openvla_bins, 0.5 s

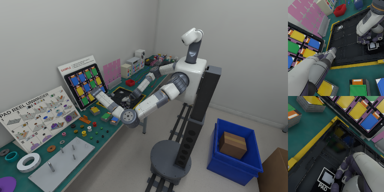R -181 112 1349, -8 82 56, -89 -31 32, 3, tips 18 34 106, 18 60 108, 7 44 73, -10 40 66, -21 39 59. L -326 82 1145, -6 83 56, 6 56 -83, 28, tips 55 -104 74, 26 -141 100, 4 -154 102, -18 -145 97, -40 -124 84. Base. Camera 854, 6 -83 -55

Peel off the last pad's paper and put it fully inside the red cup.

127 131 127 128 128 128 9 128 128 128 128 128 128 128 128 128 128 128 128 128 128 128 128 128 128 128 128 128 75 128 128 128 128 128 128 128 128 128 128 128 128 128 128 128 128 128 128
